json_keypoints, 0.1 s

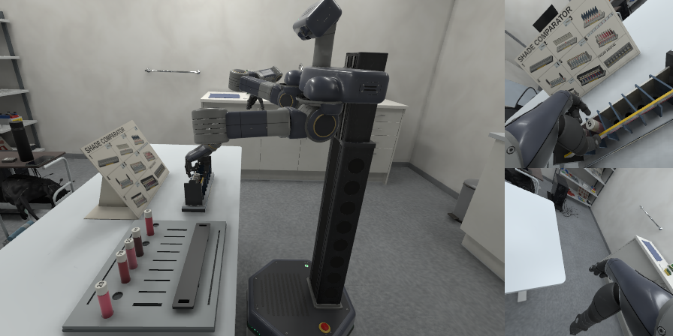R 222 -672 265, 0 0 -100, 77 -64 0, 96, tips 15 -12 123, 21 106 124, 4 106 125, -13 107 122, -28 104 102. L 473 -24 109, 1 -1 -100, -100 0 -1, 27, tips 15 -18 124, 15 -75 125, 6 -44 73, -10 -40 64, -22 -39 57. Base. Camera 288 955 550, -3 -92 -38, -100 2 4
{"right": {"points": [221.8, -671.7, 385.1, 177.7, -634.3, 265.1, 266.4, -709.0, 265.2], "thumb": [15.0, -12.0, 123.1], "index": [21.1, 105.7, 124.2], "middle": [4.0, 106.3, 125.3], "ring": [-12.5, 106.7, 121.6], "little": [-28.1, 104.4, 102.2]}, "left": {"points": [472.1, -23.0, 228.8, 450.0, -24.3, 108.6, 496.7, -24.3, 109.1], "thumb": [15.4, -17.7, 124.0], "index": [15.3, -75.0, 125.5], "middle": [6.3, -43.8, 73.3], "ring": [-10.1, -40.0, 64.2], "little": [-21.7, -39.4, 57.2]}, "base": [0.0, 0.0, 0.000]}

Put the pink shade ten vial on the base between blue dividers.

{"right": {"points": [221.9, -671.6, 385.1, 177.7, -634.2, 265.0, 266.5, -708.9, 265.2], "thumb": [14.9, -12.0, 123.1]}, "left": {"points": [472.1, -22.9, 237.2, 449.9, -24.2, 117.0, 496.7, -24.2, 117.5], "thumb": [15.4, -16.8, 124.1], "middle": [6.3, -43.8, 73.6], "ring": [-10.2, -40.1, 65.4], "little": [-21.4, -39.6, 59.0]}, "base": [-0.1, 0.1, 0.000]}
